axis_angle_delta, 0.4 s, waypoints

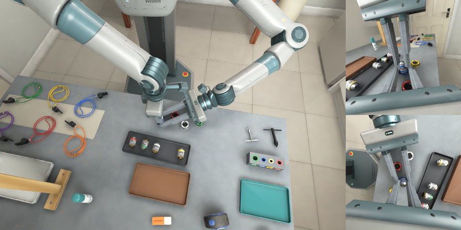R 578 105 48, 1 0 -100, 100 -2 1, 23. L 575 112 16, 32 -89 -33, -94 -34 0, 34. Camera 886 186 703, -44 -4 -90, -7 100 -1

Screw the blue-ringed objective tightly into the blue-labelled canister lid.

right position: 0.0 0.0 0.0; rotation: -0.01 -0.02 1.00 16.2; gripper: 3.8
left position: 0.0 0.0 0.0; rotation: 0.00 0.92 -0.39 0.1; gripper: 3.0
